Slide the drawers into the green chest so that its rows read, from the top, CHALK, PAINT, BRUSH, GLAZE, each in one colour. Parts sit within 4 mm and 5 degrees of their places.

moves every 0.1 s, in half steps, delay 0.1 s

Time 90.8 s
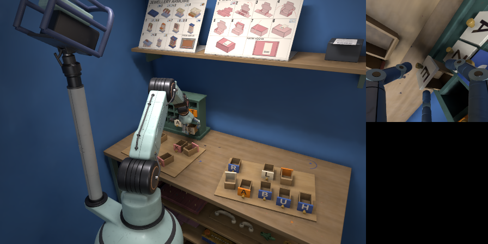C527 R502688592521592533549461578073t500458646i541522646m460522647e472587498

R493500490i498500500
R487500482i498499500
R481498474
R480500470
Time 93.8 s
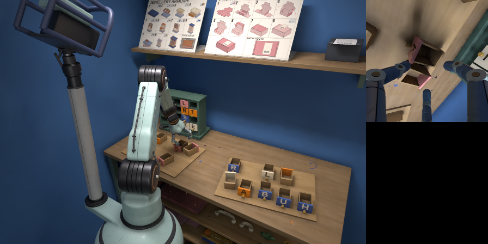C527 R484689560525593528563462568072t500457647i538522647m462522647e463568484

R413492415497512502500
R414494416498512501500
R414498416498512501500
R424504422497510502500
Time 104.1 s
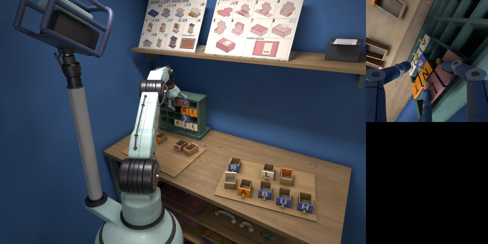C527 R484652606523593530556462574071t500457646i538522646m462522646e461588501

R471520437498500501500i500501500
R471542412497502502500i500498500
R481564403497502502500
R491582403495502504500
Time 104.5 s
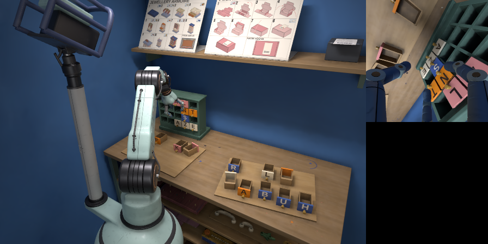C527 R478661589522593529557463574071t500457646i538523647m462522646e460573490

R499592407494502505500
R501592410494502505500
R502592417495502504500
R502584432495502504500
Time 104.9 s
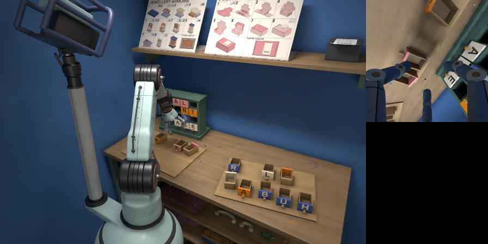C527 R478680570520594526559467574071t500457646i538522647m462522646e461569485

R501568457
R501544482
R501522494
hold
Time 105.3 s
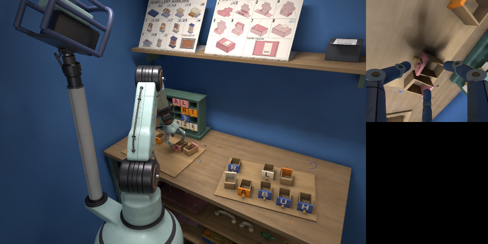C527 R479691564519595525559469574071t500457646i538522647m462522646e462571487

hold
hold
R498518497
R497538492497498500500
R498548494
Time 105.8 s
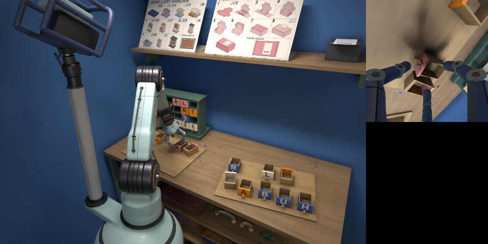C527 R478694563519595524559469574071t500457646i538522647m462522646e462573489

R499546498500500500500
R500538500
R500524500
R500512500
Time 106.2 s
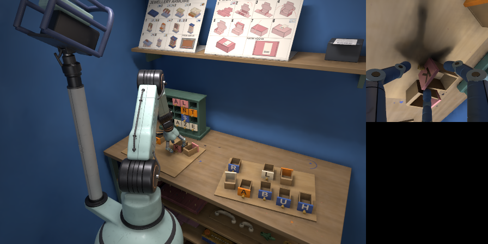C527 R478703563519595524559470575071t500457646i538522647m462522646e462577493

hold
hold
Rt500505500i495497500m505497500
Rt500512500i489494500m510494500
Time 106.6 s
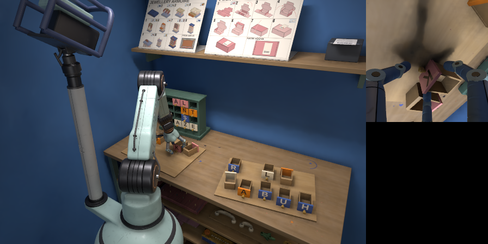C527 R478703563519595524559469575070t500458646i537522647m463522646e462577493

Rm510494500
Rt500512500i489494500m510494500
Rt500511500i500501499m499501500
Rt500511500i501501499
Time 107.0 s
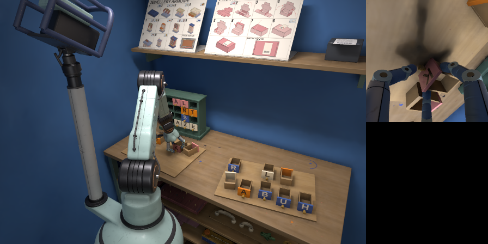C527 R478703563519595524559469575051t500473646i532517648m468518647e462577493

Rt500512500
Rt500512500
Rt500504500i498499500m502499500
Rt500500498i492496498m508496498
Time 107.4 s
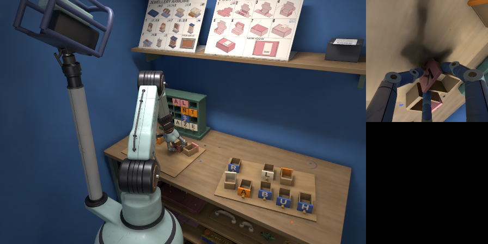C527 R478703563519595524559469575045t500486647i533518647m466519647e462577493

Rt500503496i485492496m515492496
Rt500510493i478488492m522488492
hold
Rt500506497
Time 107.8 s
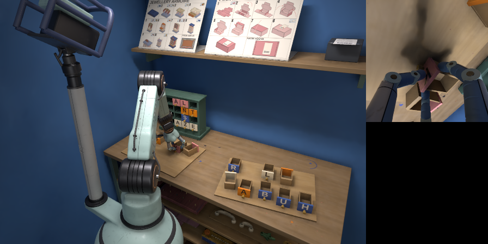C527 R478703563519595524559469575035t500491641i531512646m469513646e462577493

Rt500503499
Ri479495493m521494493
Rt500503498
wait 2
R500480500
R501454502
R506418505500498500500
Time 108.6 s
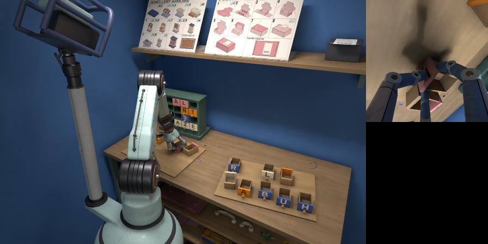C527 R478700563519595524559469575035t500491641i531512646m469513646e462574491

R514390512
R522374521500496500500
R529376526500494500500m522494493
R535378534500492500500
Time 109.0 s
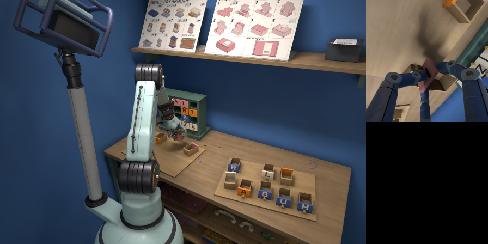C527 R482677566519595524557469576035t500491641i531512646m469513646e463565481

R539384541499492498500t500502499
R546400553499494498500i478496493
R548426559500496500500m522495493
R540460552
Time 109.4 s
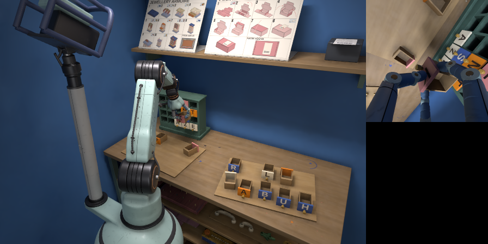C527 R490653576517595525553470579035t500491641i531512646m469513646e466566481

R528486539502498499500
R514500519
hold
hold
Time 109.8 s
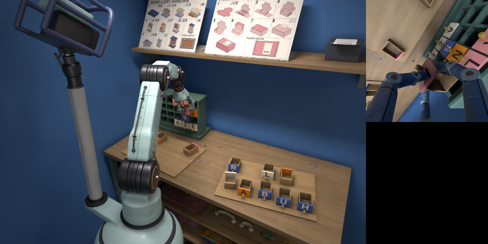C527 R496650583517595525552469580035t500491641i531512646m469513646e468569485

hold
R503500508505502496500
R509500516506502495500
R515500521505500496500
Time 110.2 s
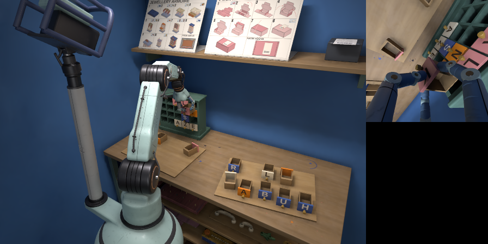C527 R496650584519594527552467579035t500491641i531512646m469513646e467569485

R520500528
R522500534
R521500532
R519500526
